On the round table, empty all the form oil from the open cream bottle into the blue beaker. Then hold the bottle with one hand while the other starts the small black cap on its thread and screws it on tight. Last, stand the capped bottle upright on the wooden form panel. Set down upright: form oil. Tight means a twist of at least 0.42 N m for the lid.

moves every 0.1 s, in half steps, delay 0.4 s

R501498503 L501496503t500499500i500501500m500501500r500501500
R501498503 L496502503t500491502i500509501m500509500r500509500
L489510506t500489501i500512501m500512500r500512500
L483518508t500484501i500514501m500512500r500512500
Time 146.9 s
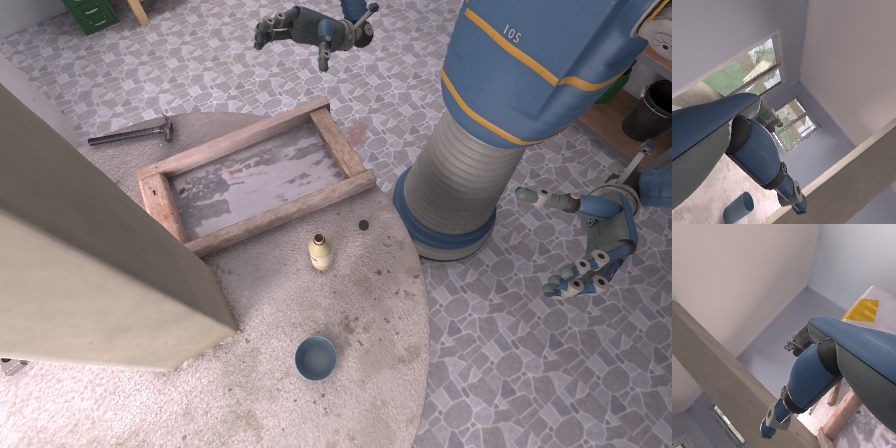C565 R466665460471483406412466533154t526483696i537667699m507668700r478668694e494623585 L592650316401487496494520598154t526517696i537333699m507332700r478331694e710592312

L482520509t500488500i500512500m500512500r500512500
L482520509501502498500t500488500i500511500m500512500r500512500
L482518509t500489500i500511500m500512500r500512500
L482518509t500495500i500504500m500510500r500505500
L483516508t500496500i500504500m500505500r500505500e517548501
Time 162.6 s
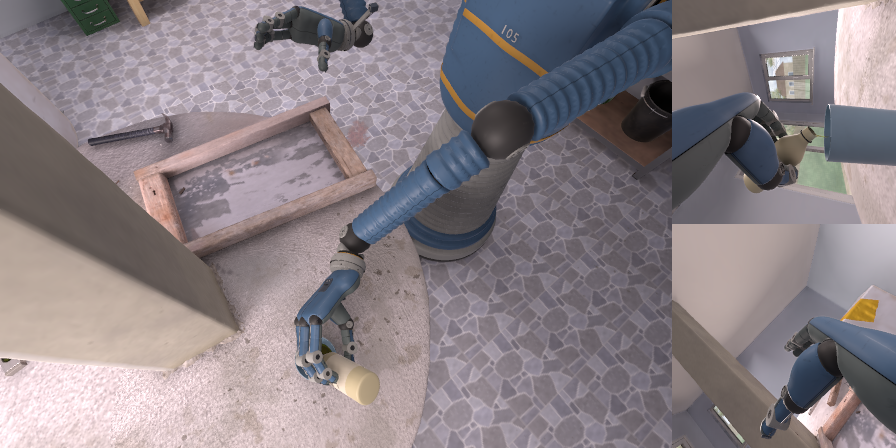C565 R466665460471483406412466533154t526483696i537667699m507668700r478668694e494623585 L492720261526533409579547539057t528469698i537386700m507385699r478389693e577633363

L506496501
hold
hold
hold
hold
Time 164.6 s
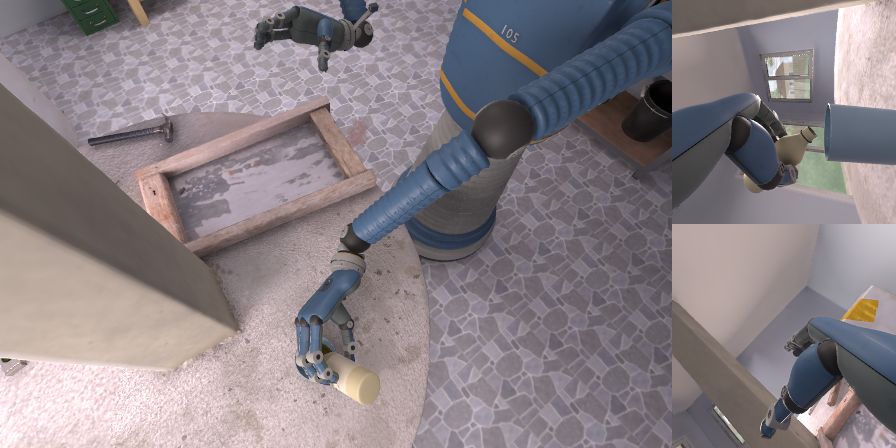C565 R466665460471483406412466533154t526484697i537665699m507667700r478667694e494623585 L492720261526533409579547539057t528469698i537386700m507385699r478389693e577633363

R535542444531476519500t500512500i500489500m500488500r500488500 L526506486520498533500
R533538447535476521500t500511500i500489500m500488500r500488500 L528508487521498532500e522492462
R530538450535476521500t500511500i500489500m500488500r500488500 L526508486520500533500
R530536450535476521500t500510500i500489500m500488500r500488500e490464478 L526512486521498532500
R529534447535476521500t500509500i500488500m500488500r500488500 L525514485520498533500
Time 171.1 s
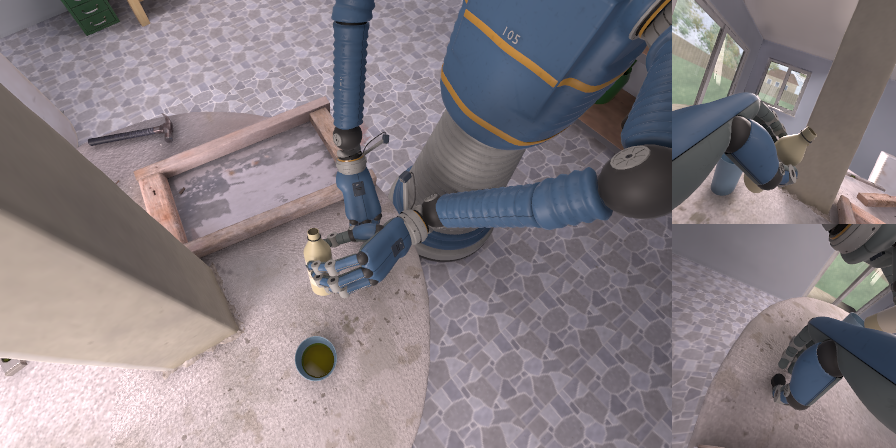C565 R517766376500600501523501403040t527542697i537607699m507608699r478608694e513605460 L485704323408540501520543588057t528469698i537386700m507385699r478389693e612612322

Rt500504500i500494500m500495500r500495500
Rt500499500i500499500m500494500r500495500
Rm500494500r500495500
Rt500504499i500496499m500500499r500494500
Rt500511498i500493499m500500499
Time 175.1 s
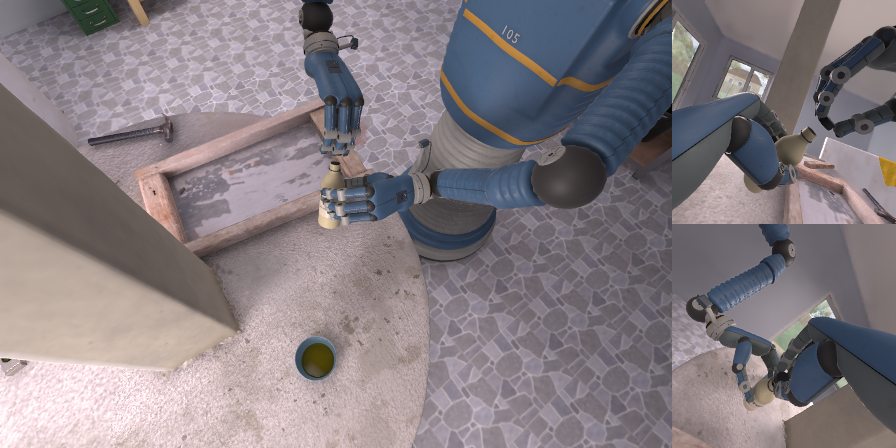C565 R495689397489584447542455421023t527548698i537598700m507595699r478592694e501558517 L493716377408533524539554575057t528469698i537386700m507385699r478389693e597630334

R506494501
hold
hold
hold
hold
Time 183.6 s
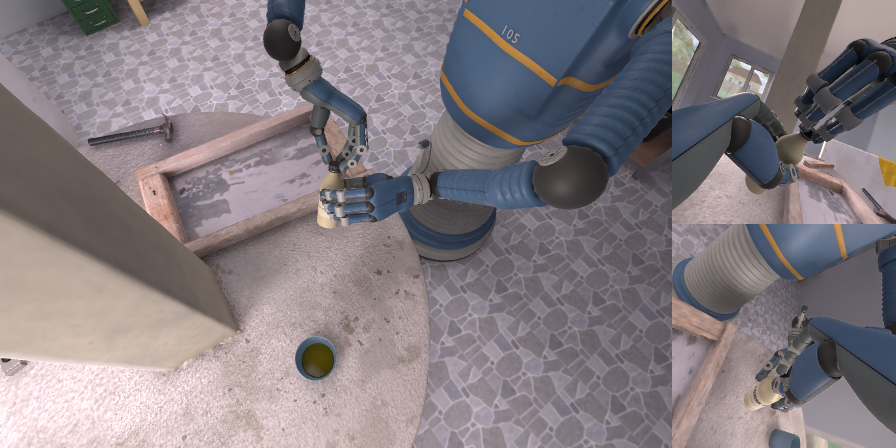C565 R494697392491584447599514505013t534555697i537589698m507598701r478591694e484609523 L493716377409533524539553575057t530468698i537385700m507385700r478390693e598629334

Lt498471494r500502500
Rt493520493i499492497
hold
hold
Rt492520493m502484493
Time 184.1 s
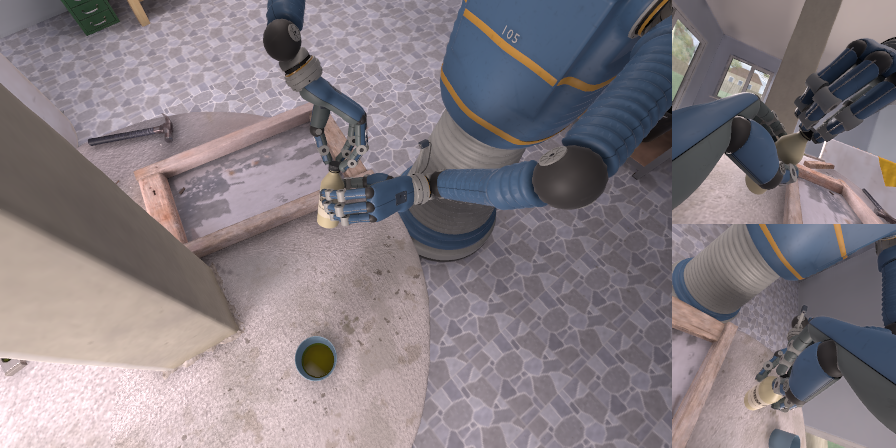C565 R494697392491585447599514505013t533555697i537589698m506598701r478591694e484609523 L493716377409533524539553575057t530467698i537384700m507385700r478390693e598629334

Lt497471493r500503499
hold
hold
Rt491520493i500493497
hold
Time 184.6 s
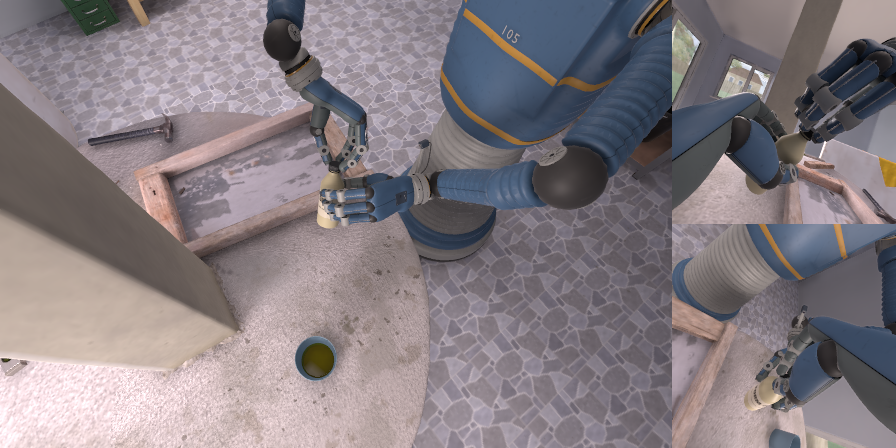C565 R494697392491585447599514505013t532555697i536588698m506599701r478591694e484609523 L493716377409533524539553576057t530468698i537384700m507385700r478391693e598629334

R504496502500500500500
Rt490520493i500494498m502483492 Lt496471493
hold
hold
hold
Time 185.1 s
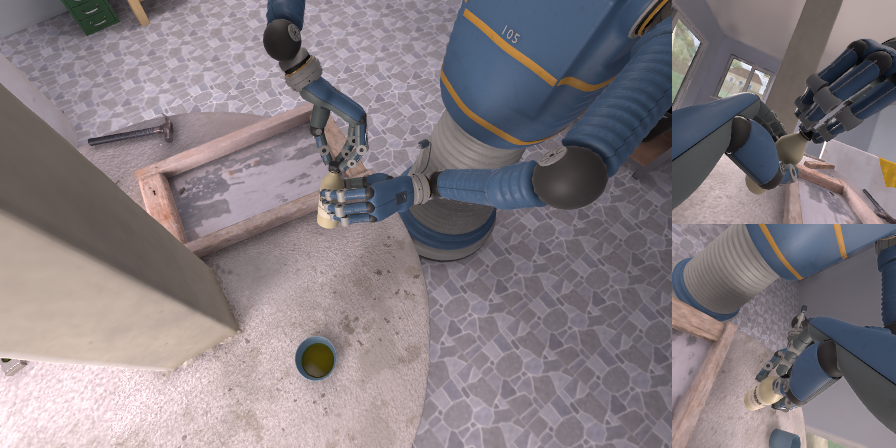C565 R494697392491585447599514505013t532554697i537588697m506599701r478591694e484609523 L493716377408532524538553576057t530468698i537384700m507385700r478391693e598630334

Rt494511497i500498499m501490496
Rt499501500i500499500m500499500
Rt500499500i500501500m500501500r500502500
Rt500498500i500503500m500503500r500503500 Lt495471493r501502500
Rt499497500i500504500m500504500r500505500
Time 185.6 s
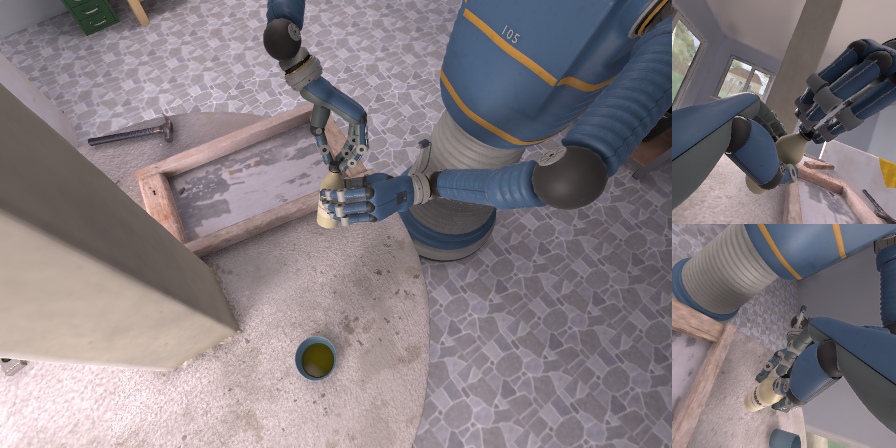C565 R494697392491585448599514504013t531554697i537587697m507599701r478591694e484609523 L493716377408532524538553576057t529468698i537385700m507385700r478391693e598630334

Rt497493500i500511501m500507499r500510500
Rt495487500i500517501m500508499r500516500
Ri499520502m500505499
Rt497495500i499515501r500508500
Ri500503501
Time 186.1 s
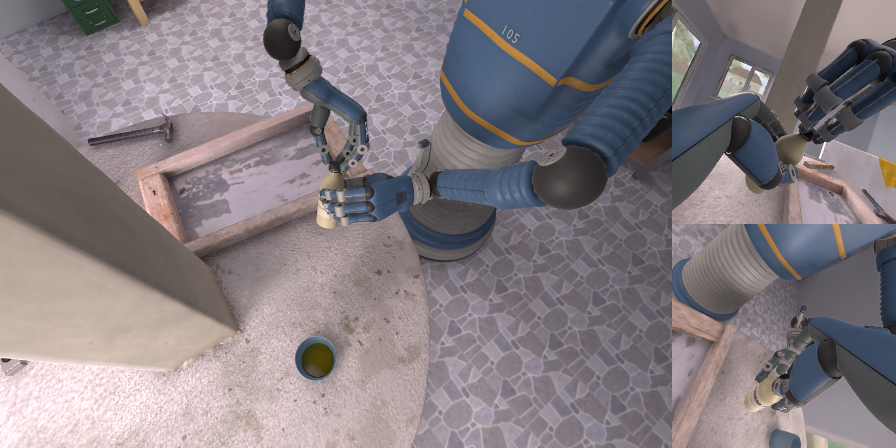C565 R494697392491585448599514505020t532551697i537591697m507603701r478594694e484609523 L493716377408532524538553575057t528468698i537385700m507385700r478390694e598630334

R502498501t499501501 Lt500470493i499517496
R501500498501498503500
R502500496502492505500i500498500
R503498495503480512500
R503496495505472518500
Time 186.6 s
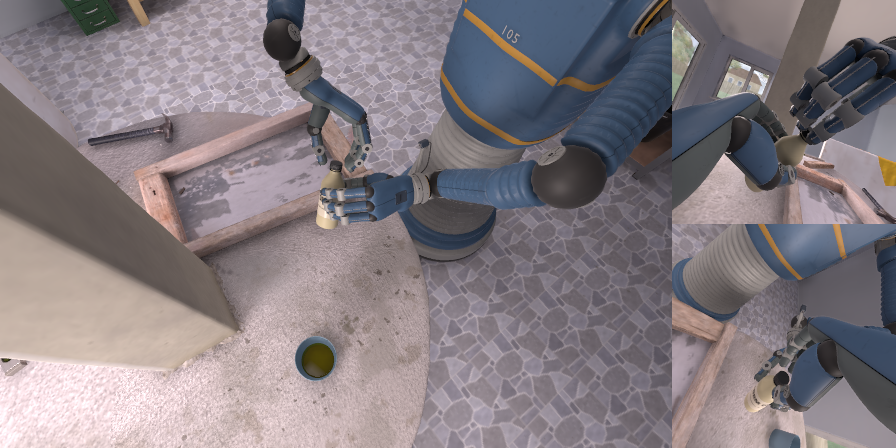C565 R494697392491585447599514505046t527540697i537613699m507610700r478610694e484609523 L493716377409533524539554575057t526469698i537386700m507385700r478389694e597630334

R501496494507466523500 Lt501469494r500504499
R503496495509466524500
R503496495507466523500
R504494495507474519500
hold
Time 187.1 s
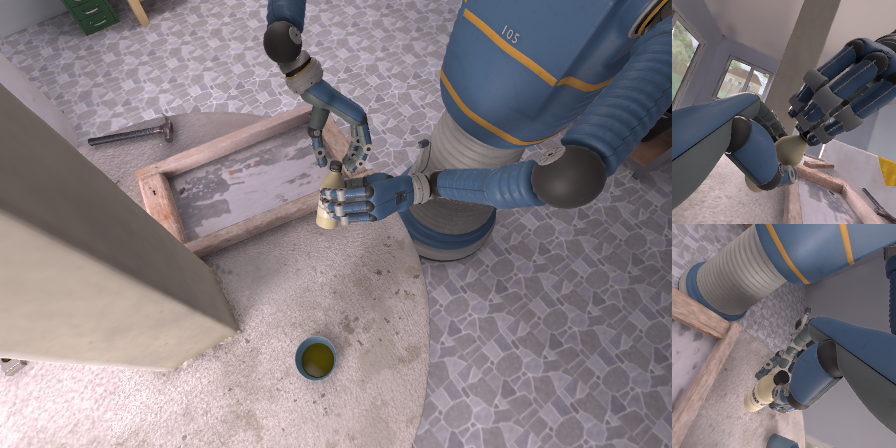C565 R493697391491585448597519515044t527540698i537609700m507610700r478610694e484608518 L493716377409533524539554575057t526469698i537386700m507385700r478389694e597630334

R502496501502496505500
R501496503
hold
Lt502469493
hold
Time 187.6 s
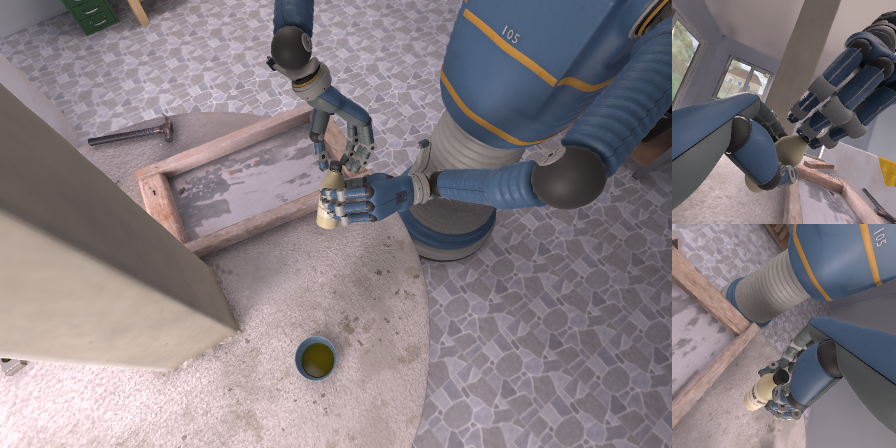C565 R494697390490586449588531536043t527540698i537609700m507610700r478610694e487603509 L493716377409533524539554575057t526469698i537386700m507385700r478390693e597630334

hold
hold
hold
hold
hold
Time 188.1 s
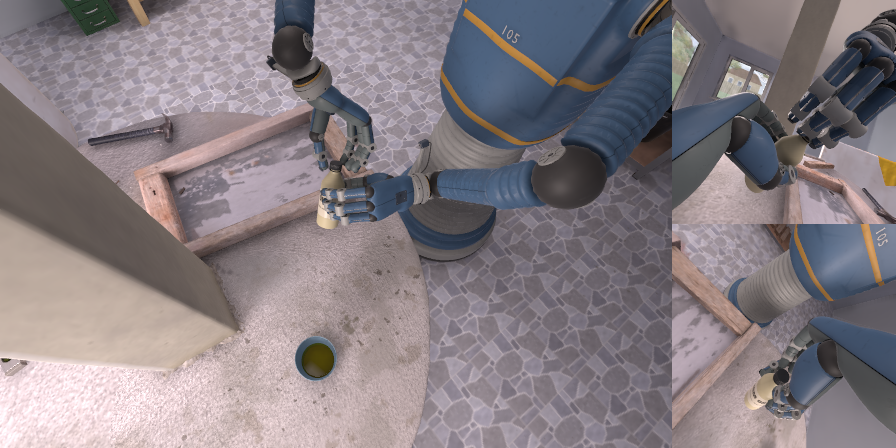C565 R493697390490586450587532537043t527540698i537609700m507610700r478610694e487603509 L493716377409533524539554575057t527469698i537386700m507385700r478390693e597630334

hold
hold
R505498503499500502500t500504500i500497500m500496500r500497500
R507500503498500504500t500506500i500495500m500494500r500495500
Rt500506500i500495500r500495500
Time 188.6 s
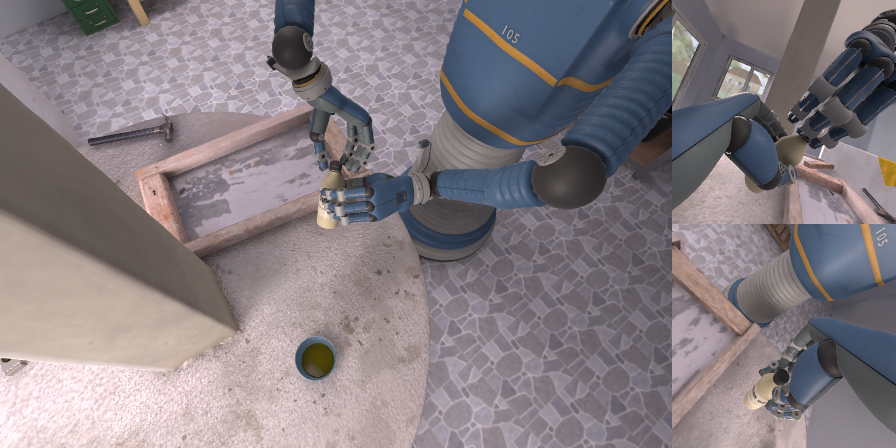C565 R493697390490586450587532537043t527540698i537609700m507610700r478610694e487603509 L493716377409533524539554575057t527469698i537386700m507385700r478390693e597630334

Rt500505500i500495500m500494500r500495500
Rt500505500i500495500m500494500r500495500
Rt500505500i500495500m500494500r500495500
Rt500500499i500501500m500494500r500495500 Lt503469493
Ri500501499m500494499r500495500
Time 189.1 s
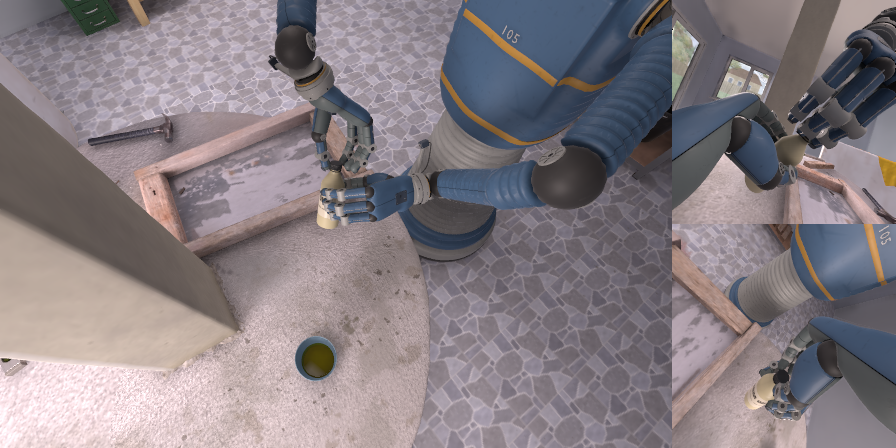C565 R494697390488585449587534537033t527546698i537605700m507604700r478606694e487603510 L493716377409533524539554575057t527469698i537386700m507385700r478390693e597630334

Rm500494499r500495500
R504498502498502499500t500506499i500496499m501499499r500495500
R502498501498512495500t501517496i500491498m501498498
R501498503496522489500t501519495i500490498m501497498
R501496503495530482500t502519495i499490498m500495498
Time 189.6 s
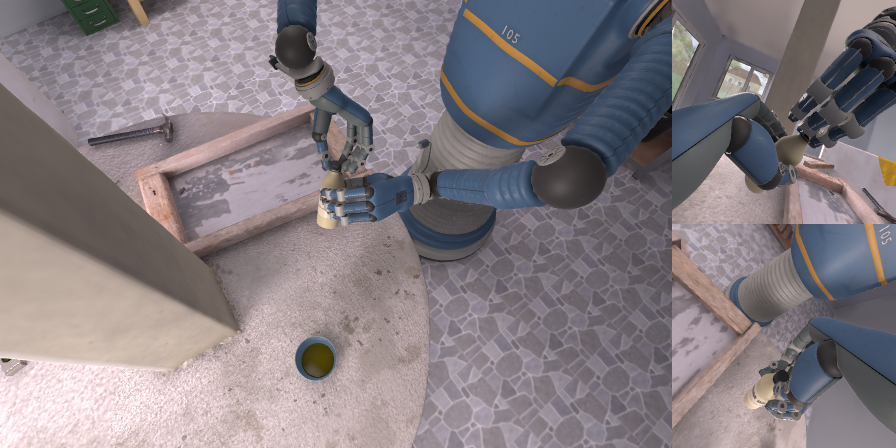C565 R494697390488585449587534537027t527547698i537603700m507596700r478598694e487603510 L493716377409533524539554575057t528469698i537386700m507385700r478390693e597630334

R503496504494534480500t503521494i499488497m500494498
R503496504495534478500t504523493i499487496m500492497
R503496504494530480500t506522494
R504496502494524484500t507523494
R502496501496518489500t509526493i499486496m501491497
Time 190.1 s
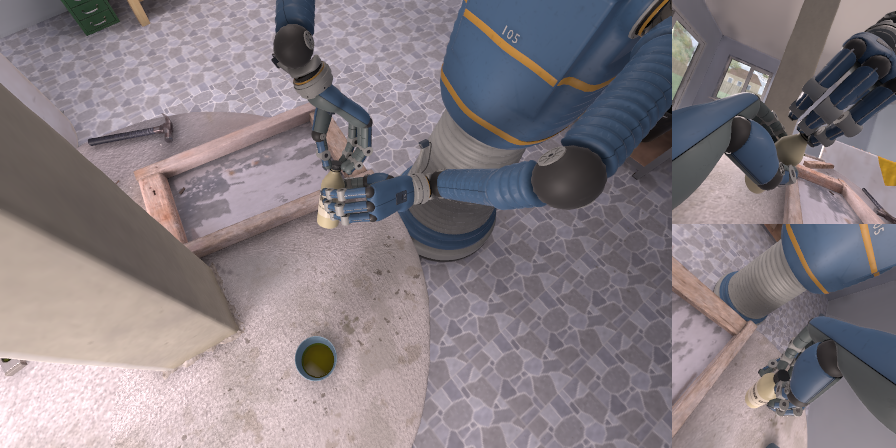C565 R494698390487585449592530527023t525550697i538601699m507596699r478593694e486604513 L493716377409533524539554575057t528469698i537386700m507385700r478391693e597630334

R502496501499512493500t511527492
Rm501490496
Rt512527492 L502496501500496500500
R504496502498502499500
R504496502
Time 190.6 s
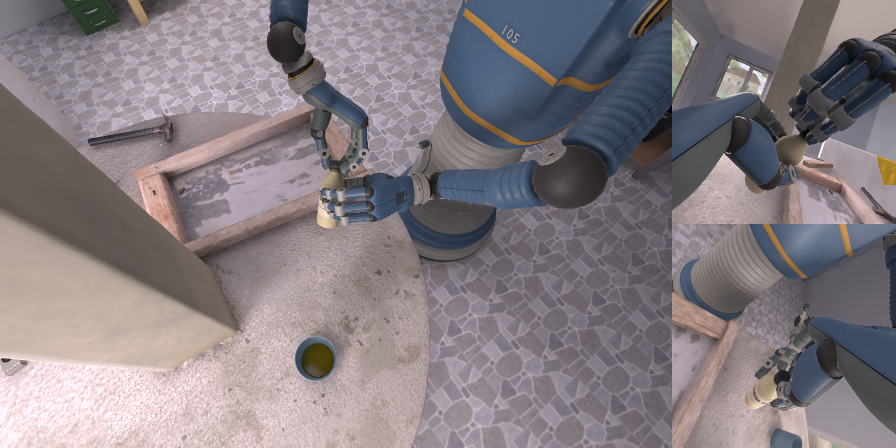C565 R494698390488585449598518507022t521550697i538600699m507596700r478593694e484608520 L493716377409533525539554575057t528469698i537386700m507385700r478390693e598629334

Rt514527492
hold
L502498501
hold
Rt515527492i498485495
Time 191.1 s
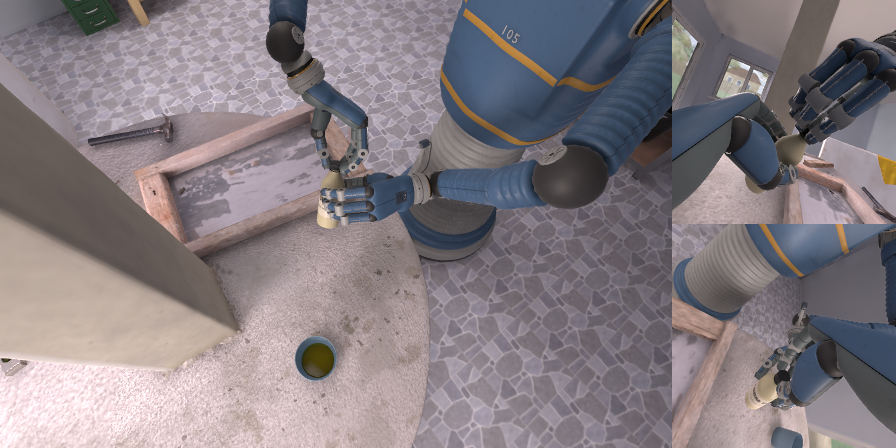C565 R494698390488585449599516504022t521551697i538600699m507596700r478593694e484608520 L493716377409533524540554575057t528469698i537386700m507385700r478390693e598629334

Rt508515497i499492498m500494498
Rt500501500i500499500m500499500 L502496501501496503500
R503492504t500499500i500501500m500502500r500502500
R505484509t500498500i500503500m500503500r500503500
R506468520t501498500i500504500m500504500r500505500 L497498505
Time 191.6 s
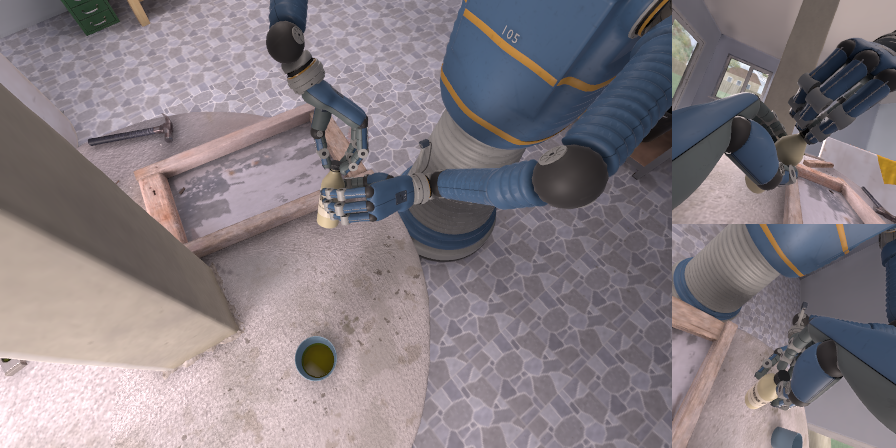C565 R494698390488585449599516504022t522551697i538600699m507596700r478593694e484608520 L493716377409533524540554575057t528469698i537386700m507385700r478390693e598629334

R510446536t502494500i500507500m500510500r500510500 L493500515
R514426551t504490500i499509500m500512500r500513500 L480502533505500498500
R517414568t504493500i499506500r500512500 L468506555512500497500
R516414580t503497500i499502500 L451510577523500493500
R513420590t502492500i499508500m500509499r500512500 L440516591532500493500t500470493i500518496r500502500
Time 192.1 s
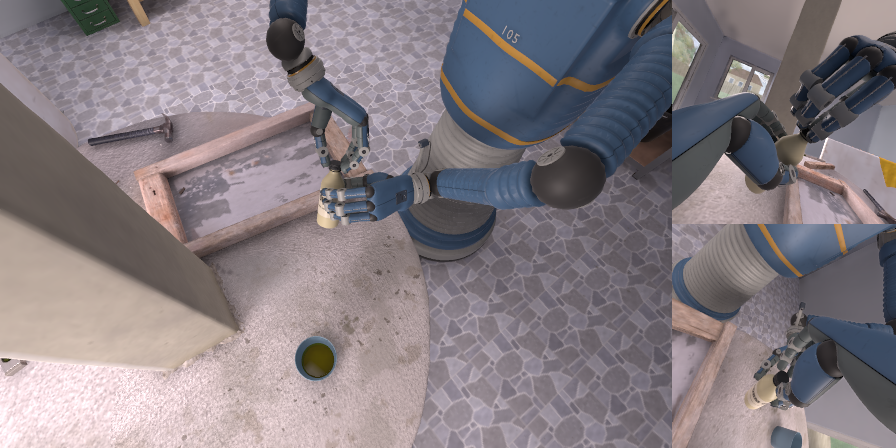C565 R494696391488585449599516503029t521547698i538603700m507599700r478596694e484607522 L493716377408532523538554575057t528469698i537386700m507385700r478391693e597630335

R511432589t501483500i500517500m500517499r500516500 L434516599537500491500
R511444580r500516500 L432518603540500490500
R511458562i500509500 L434516604541500488500
R509470542 L435518602541500488500
R507482523 L436518600538500489500
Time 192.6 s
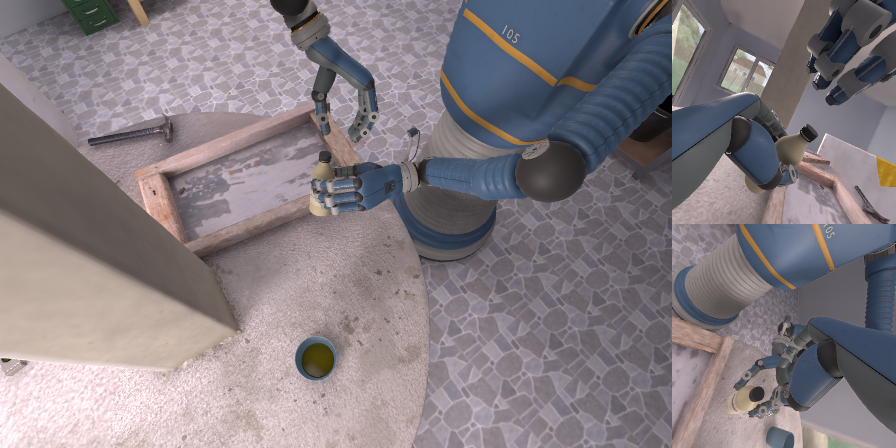C565 R497679405487585448599516502049t526538698i537612700m507613700r478613694e484598539 L484718389409532527539543581057t528469698i537386700m507385700r478391693e592634341

L436518600533500491500
L435522602525500494500
R504498500 L438532599
L448548588
R504496500 L463568565
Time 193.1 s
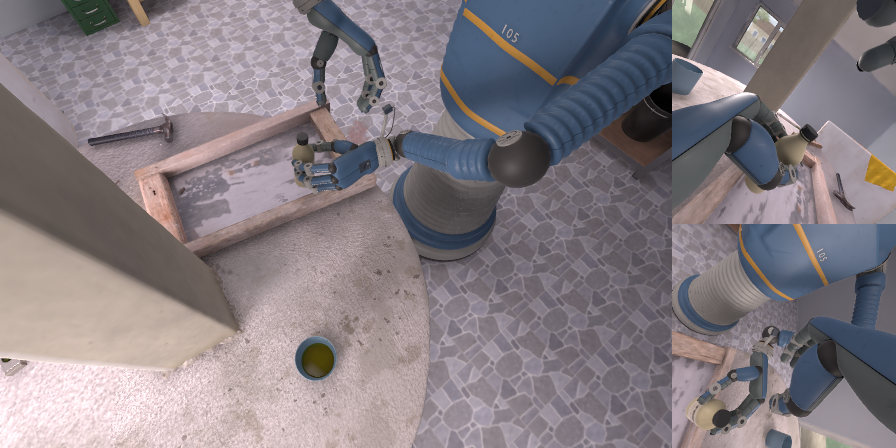C565 R498670419488584448599516502080t526522698i537628700m507628699r478629694e486594552 L469723412411528536541514590057t528469698i537386700m507385700r478390693e585643353

L480574539
L494562517e507554543
L503540504
L505520498
L504510497
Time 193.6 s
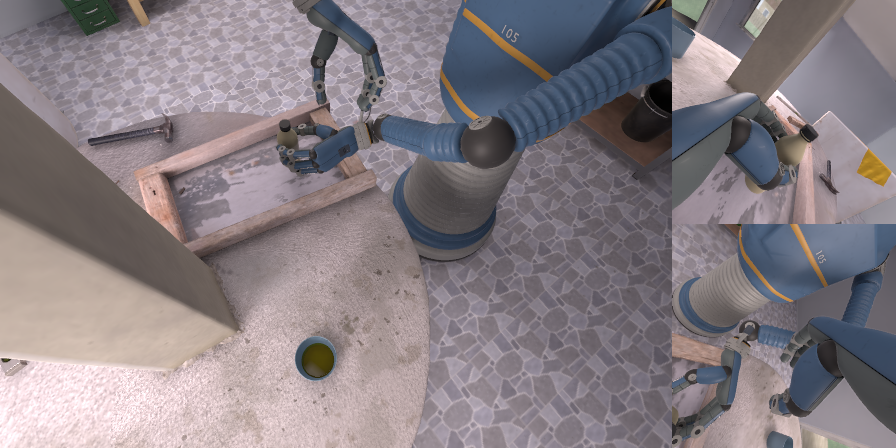C565 R498670420488585449599515503080t526522698i537628700m507628699r478629694e486594552 L455732433412526539541502591057t528469698i537386700m507385700r478390693e578654372

hold
L502498501501500498500
hold
hold
hold
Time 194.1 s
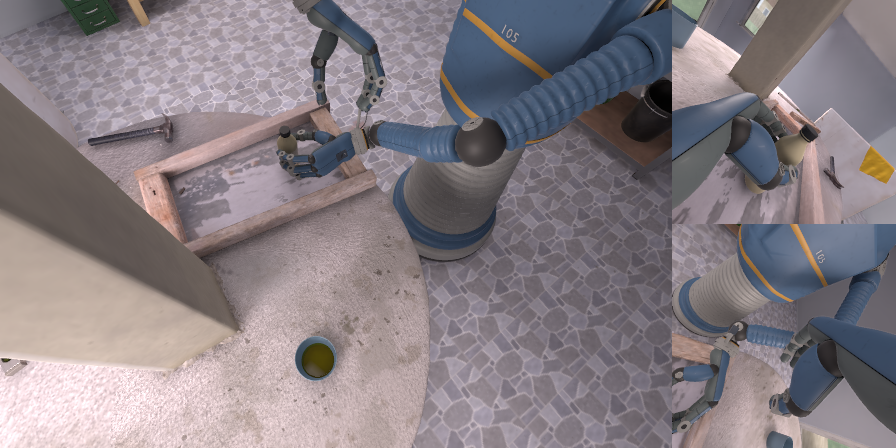C565 R499670419488585449599515503080t526522698i537628700m507628699r478629694e486594551 L454742435412526539541503591057t528469698i537386700m507385700r478390693e579662377

hold
hold
hold
L503496499500502500500
hold
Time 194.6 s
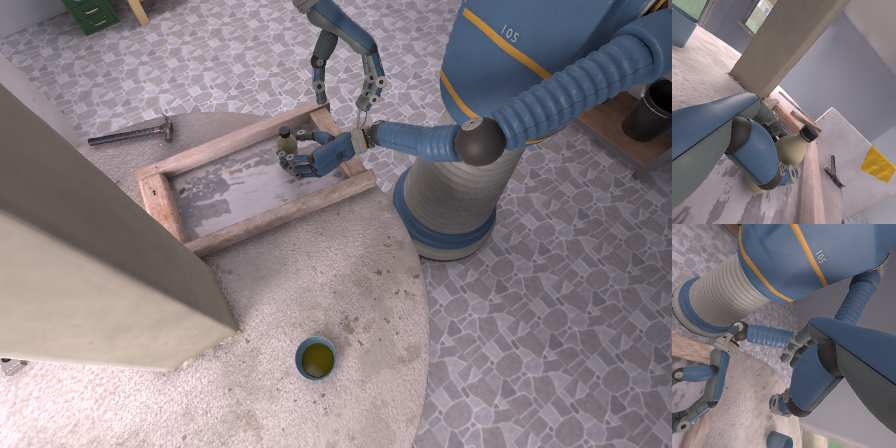C565 R498670419488585449599515503080t526522698i537628700m507628699r478629694e486594552 L454742435412527539541502591057t528469698i537386700m507385700r478390693e579661377

hold
hold
hold
hold
hold
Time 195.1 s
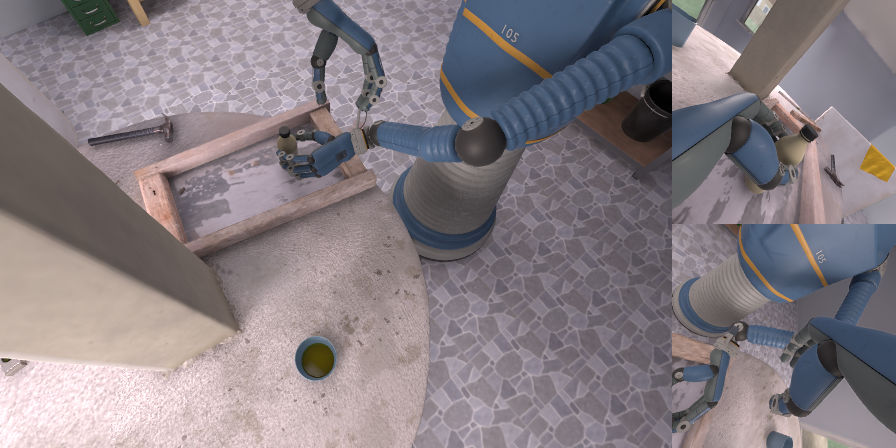C565 R498670419488585449599515503080t526522698i537628700m507628699r478629694e486594551 L454742435412527540542502591057t528469698i537386700m507385700r478390693e579661377

hold
hold
hold
hold
hold
